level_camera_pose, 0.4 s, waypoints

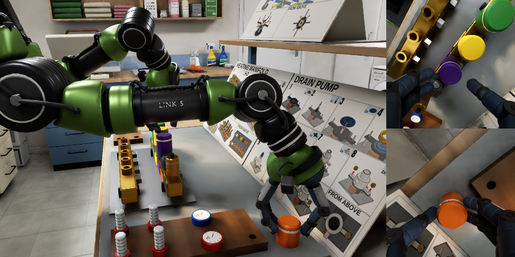R 165 329 471, 0 100 0, -94 0 34, 35, tips 0 -26 146, 12 26 146, -12 26 146. L -78 216 745, -2 100 -4, 69 4 72, 46, tips 0 32 145, 12 -31 147, -12 -31 147. Base. Camera 377, -1 30 95, 100 2 0
R541582368500600500406500534035t500500500i500500500m500500500 L481554436498600496569504572046t500500500i500500500m500500500 B500500500

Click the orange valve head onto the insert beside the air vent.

R541580368500600500406500534016t500529487i500478493m500478493 L480554438497600496569504572047t500501500
